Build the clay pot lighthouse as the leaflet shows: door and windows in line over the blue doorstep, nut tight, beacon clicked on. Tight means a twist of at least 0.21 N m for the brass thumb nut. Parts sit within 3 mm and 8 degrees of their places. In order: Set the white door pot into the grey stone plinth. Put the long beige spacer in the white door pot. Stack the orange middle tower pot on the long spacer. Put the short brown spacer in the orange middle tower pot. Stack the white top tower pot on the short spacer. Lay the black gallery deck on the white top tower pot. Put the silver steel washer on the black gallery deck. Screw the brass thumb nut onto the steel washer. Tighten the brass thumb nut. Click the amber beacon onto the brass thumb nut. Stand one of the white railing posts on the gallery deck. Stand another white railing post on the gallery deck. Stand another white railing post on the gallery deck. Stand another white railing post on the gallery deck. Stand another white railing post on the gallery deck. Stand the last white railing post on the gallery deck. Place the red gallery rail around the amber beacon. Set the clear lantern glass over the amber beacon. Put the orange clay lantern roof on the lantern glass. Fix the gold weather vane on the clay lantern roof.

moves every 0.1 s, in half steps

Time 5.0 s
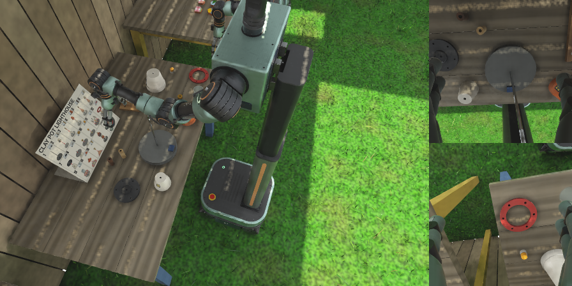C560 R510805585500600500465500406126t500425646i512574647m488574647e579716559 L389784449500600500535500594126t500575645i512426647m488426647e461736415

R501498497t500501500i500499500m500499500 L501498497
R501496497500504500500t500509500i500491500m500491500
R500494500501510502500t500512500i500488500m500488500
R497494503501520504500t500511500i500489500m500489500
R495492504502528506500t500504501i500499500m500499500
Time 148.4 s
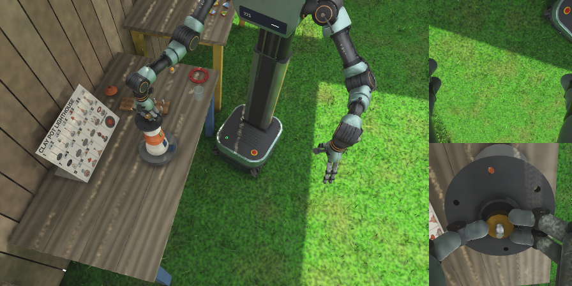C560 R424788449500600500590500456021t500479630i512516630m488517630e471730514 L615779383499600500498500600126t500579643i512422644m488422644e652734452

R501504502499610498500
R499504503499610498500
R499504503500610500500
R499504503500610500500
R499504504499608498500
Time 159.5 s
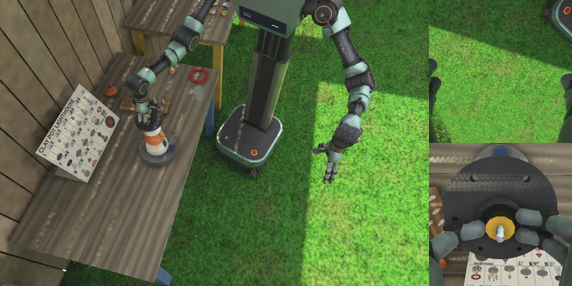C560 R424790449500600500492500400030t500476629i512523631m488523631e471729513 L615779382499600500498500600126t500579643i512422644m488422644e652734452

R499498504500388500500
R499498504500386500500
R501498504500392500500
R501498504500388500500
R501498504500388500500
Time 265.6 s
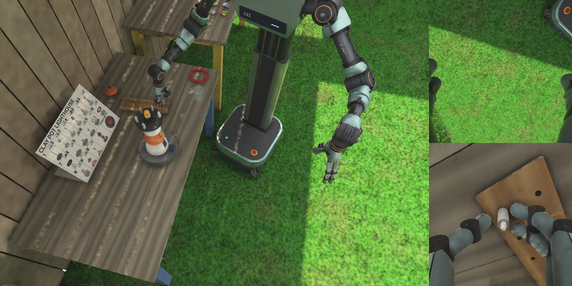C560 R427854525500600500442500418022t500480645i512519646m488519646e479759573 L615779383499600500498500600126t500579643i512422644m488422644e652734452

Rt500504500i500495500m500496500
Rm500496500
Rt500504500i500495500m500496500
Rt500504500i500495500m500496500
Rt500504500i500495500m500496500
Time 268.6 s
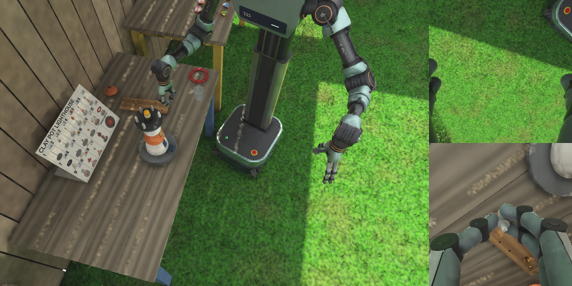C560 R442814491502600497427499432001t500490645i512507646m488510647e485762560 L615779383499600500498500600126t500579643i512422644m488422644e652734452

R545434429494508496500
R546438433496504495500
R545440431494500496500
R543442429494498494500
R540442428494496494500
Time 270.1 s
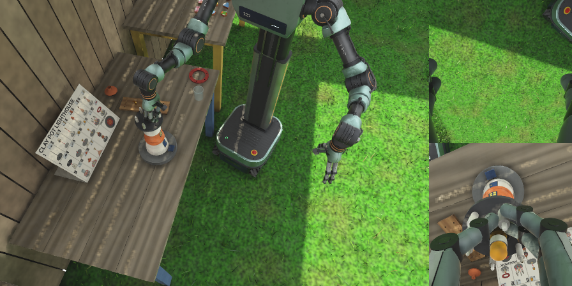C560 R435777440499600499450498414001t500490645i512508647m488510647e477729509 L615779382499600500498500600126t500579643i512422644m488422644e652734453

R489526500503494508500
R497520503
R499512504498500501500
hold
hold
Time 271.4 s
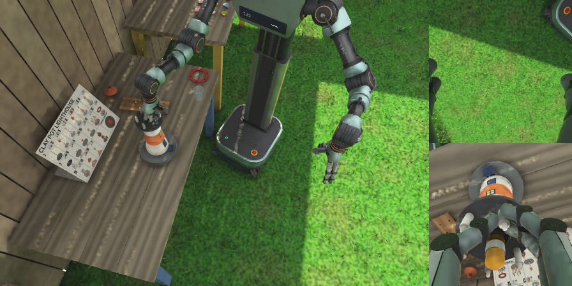C560 R434781440497600499451497413001t500490645i512508647m488510647e478729509 L615779382499600500498500600126t500579643i512422644m488422644e652734452

R499500504
R499504504495500498500
R500508506492500496500
R500510506
R499510504
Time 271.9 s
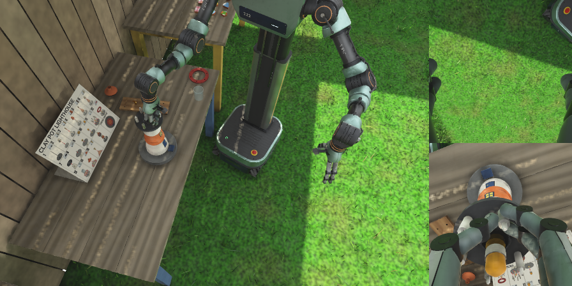C560 R434783440498600496451495413001t500490645i512508647m488510647e478731511 L615779382499600500498500600126t500579643i512422644m488422644e652734452

R501510502
R501510502
R501510504
hold
hold
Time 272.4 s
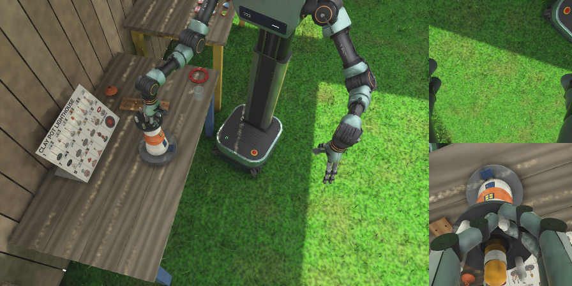C560 R434785440498600496451495413001t500490645i512508647m488510647e478732511 L615779382499600500498500600126t500579643i512422644m488422644e652734452

hold
hold
Rt500502499i500499500m500497499
Rt500499500i500501500m500501500
Rt500498500i500502500m500502500
Rt500497500i500503500m500503500
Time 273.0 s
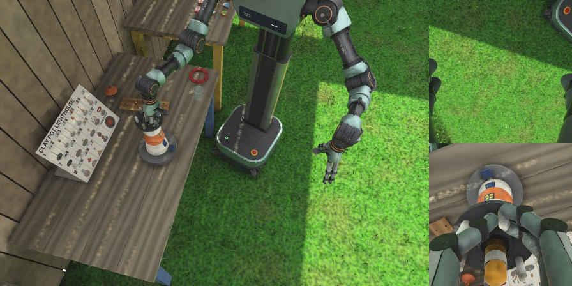C560 R434785440498600496451495413004t500489645i512508647m488511647e478732511 L615779382499600500498500600126t500579643i512422644m488422644e652734452

Rt500496500i500504500m500504500
Rt500492500i500511500m500509500
Rt500493500i500510500
Rm500505500
Ri500503500
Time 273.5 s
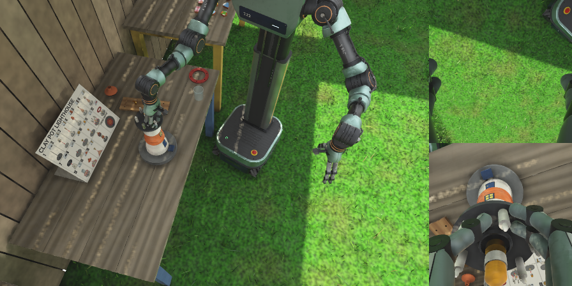C560 R434785440498600496451495413021t500481645i512519647m488520647e478732511 L615779382499600500498500600126t500579643i512422644m488422644e652734452

Rt500499500
R499486503
R499468503t500499500
R501452504499498498500t500491500i500509500m500508500
R508444506499496496500t500483500i500517500m500517500
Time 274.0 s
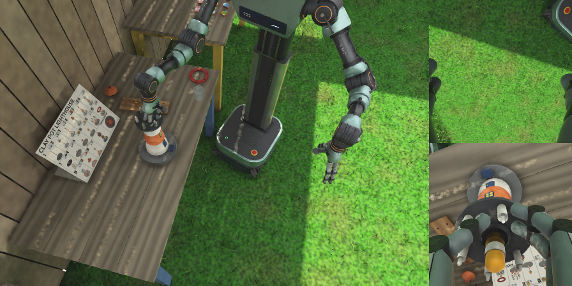C560 R435780440499600496451495413026t500478646i512521647m488521647e477731510 L615779382499600500498500600126t500579643i512422644m488422644e652734452

R533464514497494492500t500476500i500524500m500524500
R566506525495490487500t500473500i500527500m500527500
R581540541495490487500t500475499i500528499m500528499
R579550555496490489500t500472499i500528499m500527499
R566552566499492490500t500478500i500523499m500521500
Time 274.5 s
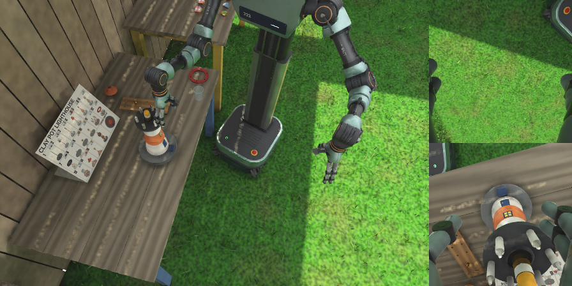C560 R451782447508599492458496409100t500441646i512559647m488559647e486744518 L615779382499600500498500600126t500579643i512422644m488422644e652734452

R555554576499494492500t500486500i500515499m500512500
R539554586t500495501m500508500
R526552595501498496500t500496499
R516550598t500498499
R508546599
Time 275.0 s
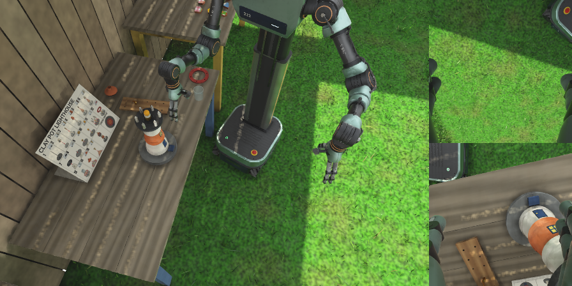C560 R461795467512599491461497408126t500426646i512574646m488574647e496760540 L615779382499600500498500600126t500579643i512422644m488422644e652734452

R504544600t500499500
R502542601
R500540600502498499500
R497540603
R496538601
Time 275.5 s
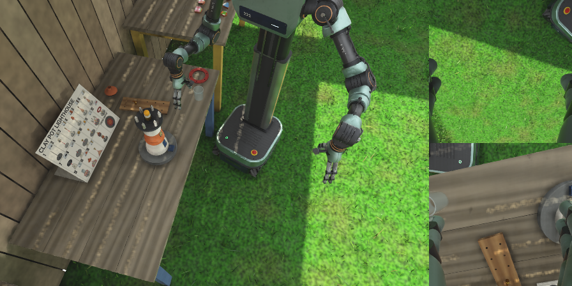C560 R462808497513599492462498408126t500425645i512574646m488574647e495765568 L615779383499600500498500600126t500579643i512422644m488422644e652734452

R497540603
R497538605503500501500
R499536603
R502536601501500502500
R504536600501500502500
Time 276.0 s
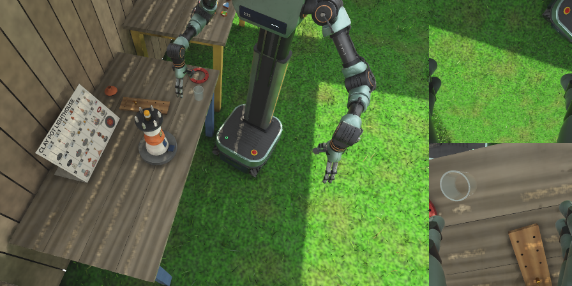C560 R463818524511599494462498408126t500425645i512574646m488574647e490757600 L615779383499600500498500600126t500579643i512422644m488422644e652734452

R507536602501500504500
R509536603501500504500
R516534603503500503500
R519534601503500503500
R526534601501498504500
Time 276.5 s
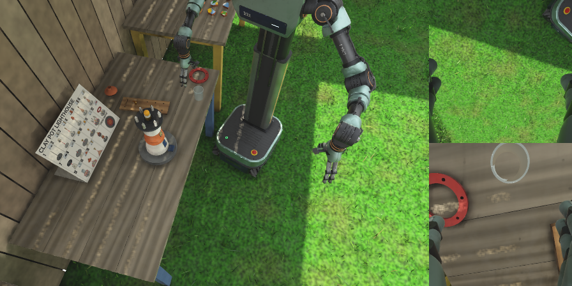C560 R467828552508600496462499408126t500425645i512574646m488574647e486739623 L615779383499600500498500600126t500579643i512422644m488422644e652734452

R529534598502498506500
R530534595502498506500
R533536592504498505500
R533534580504498505500
R529530562503498508500
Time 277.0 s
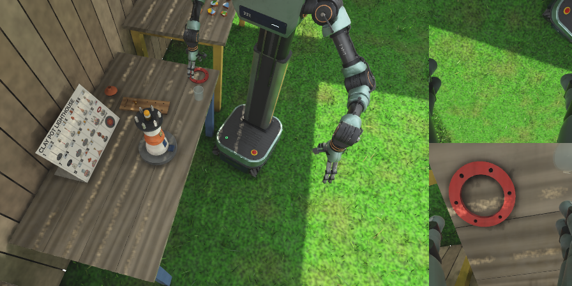C560 R475838576504600498464500407126t500425645i512574646m488574647e492728634 L615779383499600500498500600126t500579643i512422644m488422644e652734452

R521526546502498506500
R513518525503498503500
R506512511503498503500
hold
hold
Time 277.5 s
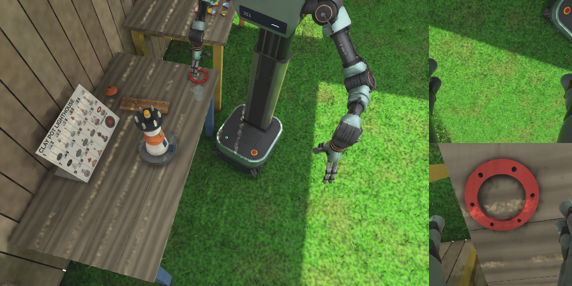C560 R478843582500600500465500406126t500425645i512574646m488574647e499729635 L615779383499600500498500600126t500579643i512422644m488422644e652734452

R501500502
hold
hold
R500500500
hold
R500500500
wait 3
Rt500495497i500506498m500505497
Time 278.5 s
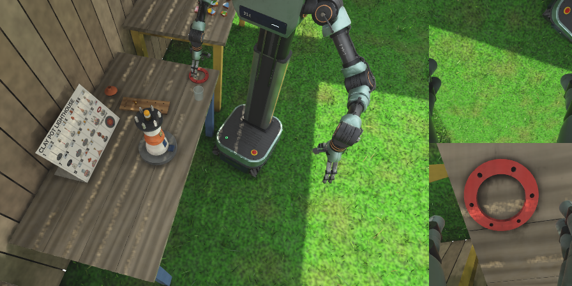C560 R478843582500600501465501406126t500425645i512574646m488574647e500729635 L615779383499600500498500600126t500579643i512422644m488422644e652734452

Rt500486491i500515492m500515491
Rt500478484i500523486m500523485
Rt500478483i500523484m500524484
hold
hold
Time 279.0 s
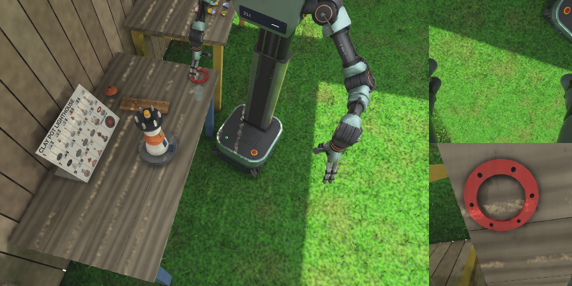C560 R478843582500600501465501406126t500402630i512597633m488597632e500729635 L615779383499600500498500600126t500579643i512422644m488422644e652734452

hold
hold
Rt500505504i500494503m500494503
Rt500512510i500487508m500487508
Rt500512510i500487508m500487508
Rt500511508i500495503m500489507
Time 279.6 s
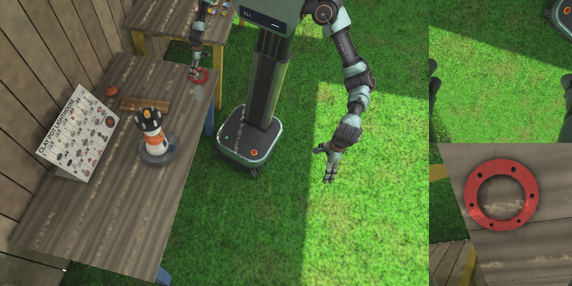C560 R478843582500600501465501406126t500405632i512593634m488594634e500729635 L615779383499600500498500600126t500579643i512422644m488422644e652734452

Rt500505504i500495504m500496503
Rt500501501i500499501m500498501
Rt500505503i500494504m500495503
Rt500502501i500497501m500497501
R501504502t500506503i500494503m500494503
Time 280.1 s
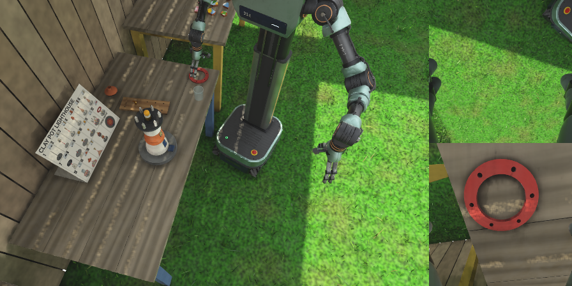C560 R478843582500600501465501406126t500414638i512585640m488585640e500729635 L615779383499600500498500600126t500579643i512422644m488422644e652734452

R501516502t500502502i500496503m500497502
R498530501498500501500i500498502m500499502
R498546501t500501502i500498502m500499502
R500556500t500504502i500497502m500497502
R502554499i500497502
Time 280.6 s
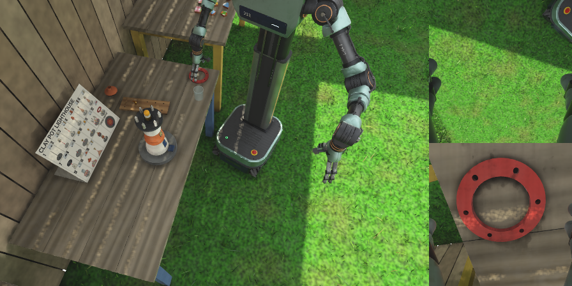C560 R478851582500600500465500406126t500417641i512582642m488582642e506737630 L615779383499600500498500600126t500579643i512422644m488422644e652734452

R500544500t500511505i500491504m500491504
R499530503t500502501i500498501m500498501
R501518502t500507503i500494502m500493503
R501508502t500496498i500503498m500502499
hold
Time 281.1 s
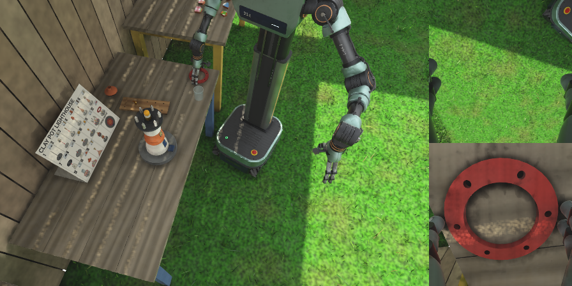C560 R478860582500600500465500406126t500425645i512575645m488575645e509742625 L615779383499600500498500600126t500579643i512422644m488422644e652734452

Ri500504499
Rt500505502i500493502m500498501
Rt500511503i500498502m500498502
Ri500497502
Ri500494501m500497502
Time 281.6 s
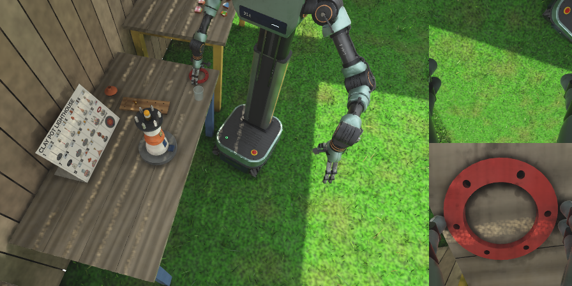C560 R478860582500600500465500406126t500428645i512575646m488576645e509742625 L615779383499600500498500600126t500579643i512422644m488422644e652734452

Ri500497501m500495501
Rt500503500i500494500m500494500
Rt500498500i500499500m500494500
Rm500495500
Rt500505502i500496502m500497502
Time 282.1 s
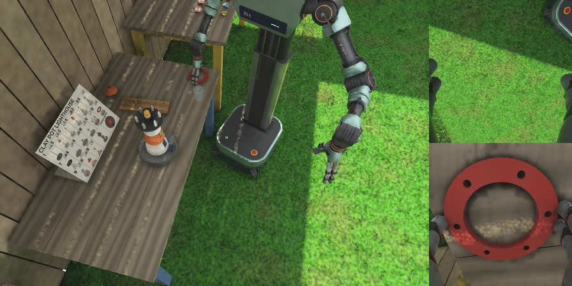C560 R478860582500600500465500406124t500429645i512571646m488570646e509742625 L615779383499600500498500600126t500579643i512422644m488422644e652734452

Rt500515504i500490503m500494503
Rt500522505i500485504m500489504
Ri500485504m500486504
R500496500t500520503m500486503
R500484500t500519503i500485503
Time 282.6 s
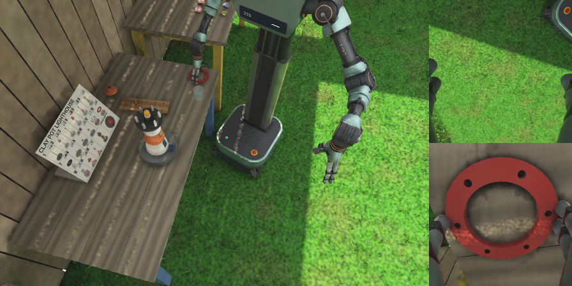C560 R478860582500600500465500406120t500432647i512569647m488569647e509742625 L615779383499600500498500600126t500579643i512422644m488422644e652734452

R499472503
R499470503i500484503
R501478502
R501488502
hold
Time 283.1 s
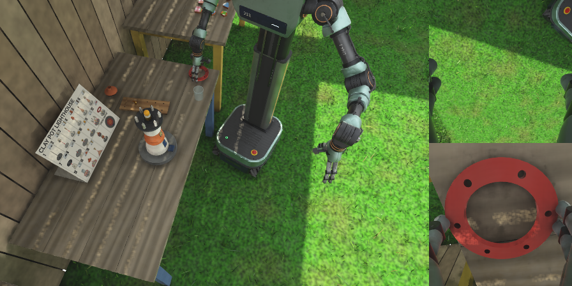C560 R478854582500600500465500406120t500432646i512569647m488569647e507738629 L615779383499600500498500600126t500579643i512422644m488422644e652734452

hold
R500498500
R490490489
R479478476
R465464455
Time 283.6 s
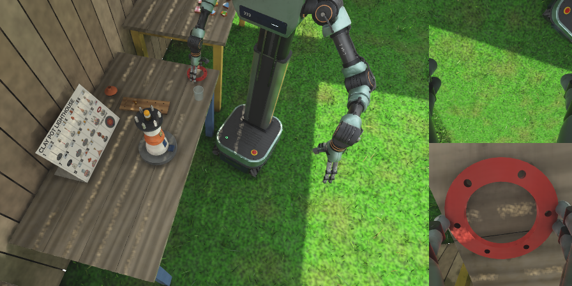C560 R475851578500600500465500406120t500432646i512569647m488569647e504738629 L615779383499600500498500600126t500579643i512422644m488422644e652734452

R454454444
R447446434
R445444430
R444442427
R445442430
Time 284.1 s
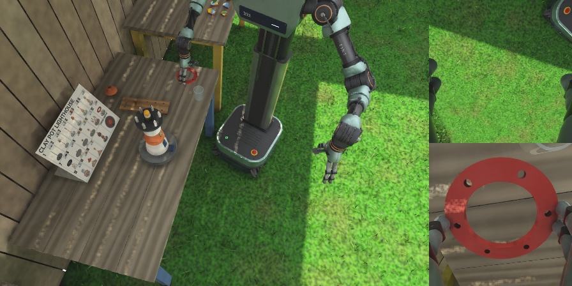C560 R460836560500600500465500406120t500432646i512569647m488569647e490739624 L615779383499600500498500600126t500579643i512422644m488422644e652734452

R445442430501502502500
R445442429
R445442430
R443442431
R443444431
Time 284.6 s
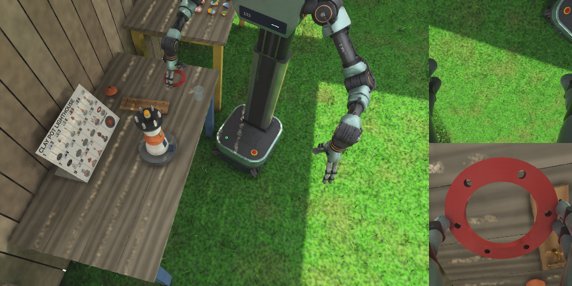C560 R444821541499600500464500407120t500432646i512569647m488569647e477743613 L615779383499600500498500600126t500579643i512422644m488422644e652734452

R443440429
R445442430
R445442430
R446442432
R443440431
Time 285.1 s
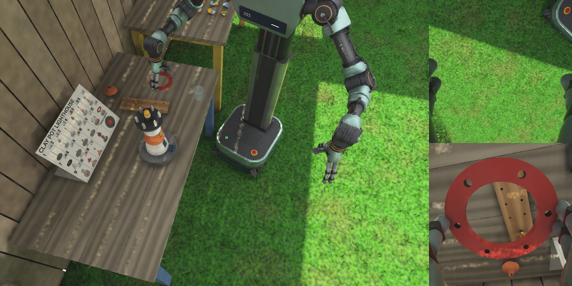C560 R428805521499600500464500407120t500432646i512569647m488569647e468749593 L615779383499600500498500600126t500579643i512422644m488422644e652734452

R445442430
R447442430
R449440429
R452438426
R456440424
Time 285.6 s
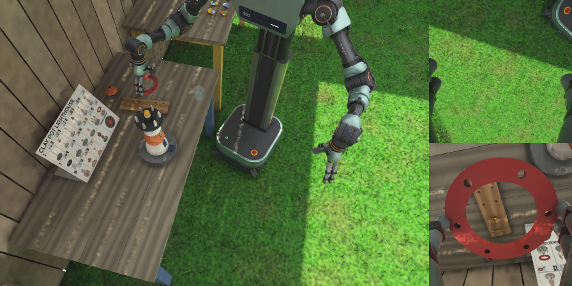C560 R414789501500600500464500407120t500432646i512569647m488569647e462749566 L615779383499600500498500600126t500579643i512422644m488422644e652734452

R460440423
R465438421
R473436418
R486438414
R501444415501502502500
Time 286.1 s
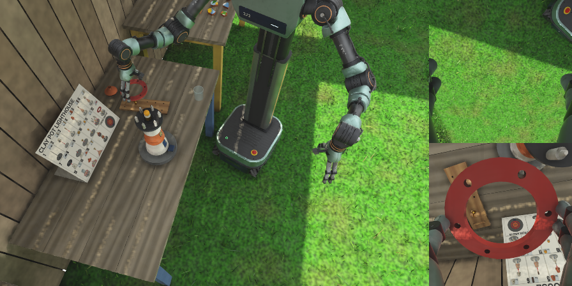C560 R406773478500600501464500407120t500432646i512569647m488569647e458738538 L615779383499600500498500600126t500579643i512422644m488422644e652734452

R520448412
R535454415
R549462419498500501500
R562476423
R566500430
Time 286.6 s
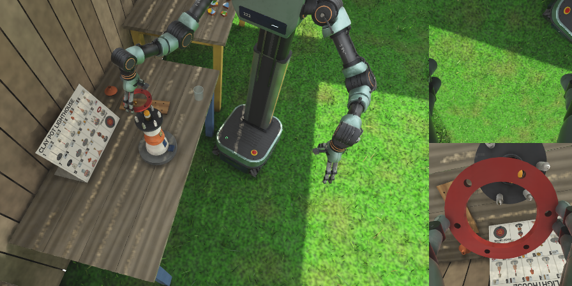C560 R418764455499600501464500407120t500432646i512569647m488569647e464727517 L615779382499600500498500600126t500579643i512422644m488422644e652734453

R561524444
R538546469
R513554493
R501544504
R498526505
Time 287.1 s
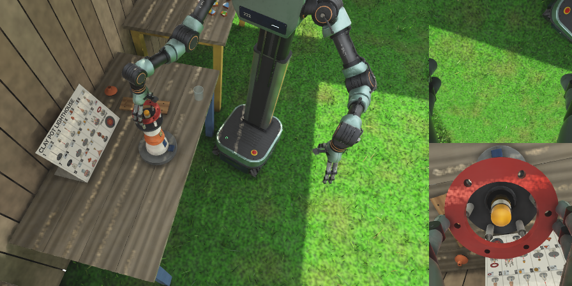C560 R424776449499600501464500407120t500432646i512569647m488569647e471728513 L615779382499600500498500600126t500579643i512422644m488422644e652734453

R499510504
hold
hold
hold
hold
hold
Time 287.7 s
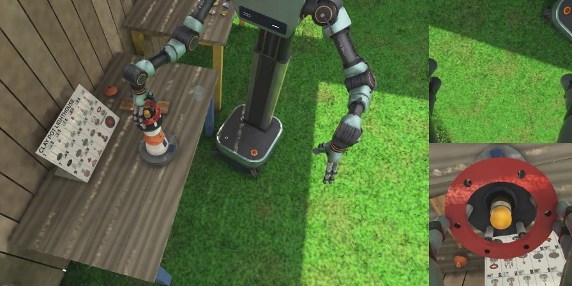C560 R424777449499600500464500407120t500432646i512569647m488569647e471729513 L615779382499600500498500600126t500579643i512422644m488422644e652734453

hold
R500496506
hold
R499498504
hold
hold
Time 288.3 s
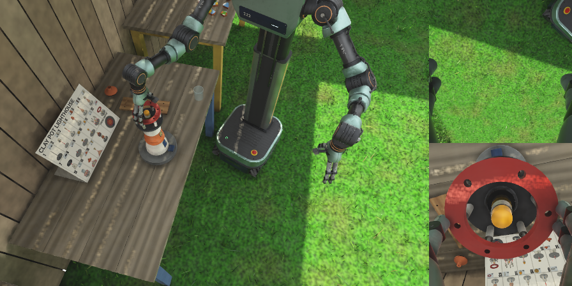C560 R424777449499600500464500407120t500432646i512569647m488569647e471729513 L615779382499600500498500600126t500579643i512422644m488422644e652734452

hold
R499504504500498500500
R501508504
R501508504
R501508502
R499510503
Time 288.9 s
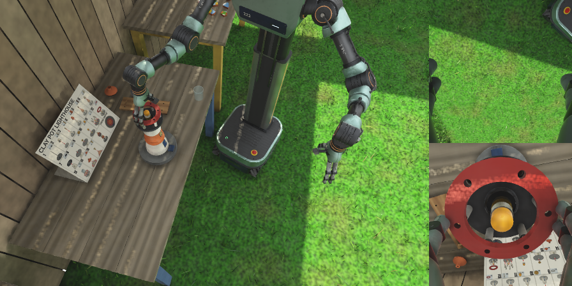C560 R424779449499600501464500407120t500432646i512569647m488569647e471729514 L615779382499600500498500600126t500579643i512422644m488422644e652734452

R499510504
R499508504
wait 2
Rt500517503m500487503
Rt500508502i500493502m500494502
Rt500499500i500501500m500501500
Rt500499500i500502500m500502500
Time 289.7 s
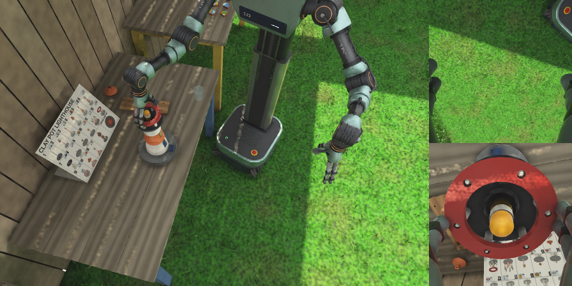C560 R424781449499600501464500407121t500431646i512569647m488569647e471729514 L615779382499600500498500600126t500579643i512422644m488422644e652734452

Rt500498500i500503500m500503500
Rt500497501i500504500m500504500
Rt500493498i500506498m500506498
Rm500504498
hold
R501498504t500498499
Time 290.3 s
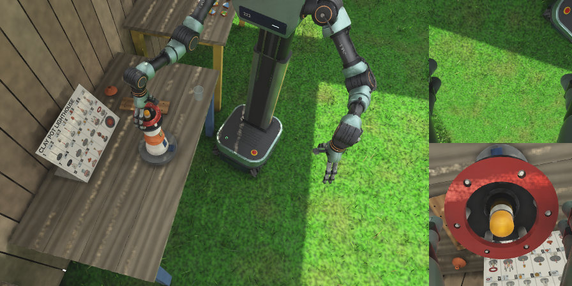C560 R424781449499600501464500407126t500423644i512577645m488576645e471729514 L615779382499600500498500600126t500579643i512422644m488422644e652734452

hold
Rm500501500
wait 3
R499486504
R499466504t500501501m500497501
R501450502500498500500t500511502i500492502m500489502
